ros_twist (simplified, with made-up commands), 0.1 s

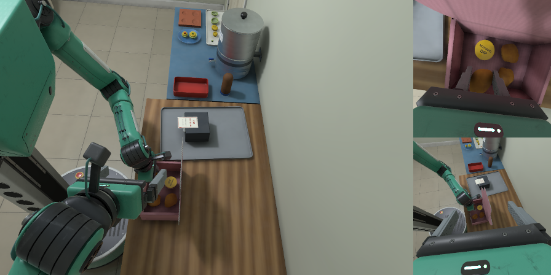R 442 -247 560, 21 72 -66, 98 -12 18, 110. L 439 -41 76, 28 2 -96, 0 -100 -2, 43. Base. Camera 540 -466 1043, 8 54 -84, 100 -1 9

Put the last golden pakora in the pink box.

right_twist: {linear: {x: 0.000, y: 0.000, z: 0.000}, angular: {x: 0.00, y: 0.00, z: 0.00}}
right_gripper: {position: 0.110}
left_twist: {linear: {x: 0.001, y: 0.002, z: -0.130}, angular: {x: 0.00, y: 0.00, z: 0.00}}
left_gripper: {position: 0.039}
cmd_vel: {linear: {x: 0.000, y: 0.000}, angular: {z: 0.00}}
